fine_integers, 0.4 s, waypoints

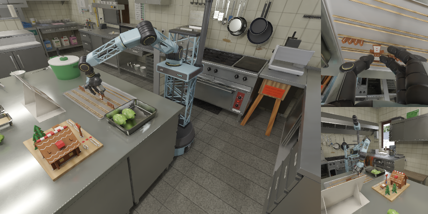R 724 -258 129, -30 -9 -95, 16 -99 4, 12, tips 0 -12 176, 30 43 178, 0 23 178, -30 91 178. Base. Camera 1345 827 794, -66 -49 -57, -62 79 3
72354,-25787,12935,30265,2371,-4819,1170,0,-1224,17624,3034,4295,17820,0,2276,17829,-3034,9061,17822,0,0,0

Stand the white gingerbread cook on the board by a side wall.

77426,-19127,14191,28527,8654,-4283,0,0,-756,17469,3034,4256,17815,0,1500,17584,-3034,9096,17766,6,0,-4
